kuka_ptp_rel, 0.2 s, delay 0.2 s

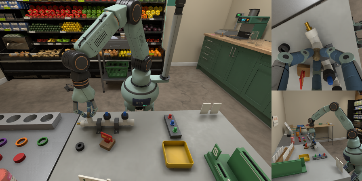R joints 37 18 96 8 56 -165, 389 -290 94, 1 0 -100, -57 82 -1, 15, tips 0 -16 147, 14 8 147, -14 8 146. Torso joints 163. Base. Camera 857 -96 499, -85 5 -52, 6 100 1

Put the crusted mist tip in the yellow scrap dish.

GRIP(0.0)
SET_thumb({thumb_x 0.0, thumb_y 1.4, thumb_z -1.5})
SET_index({index_x -2.0, index_y -1.1, index_z -2.4})
SET_middle({middle_x 1.3, middle_y -1.7, middle_z -1.5})
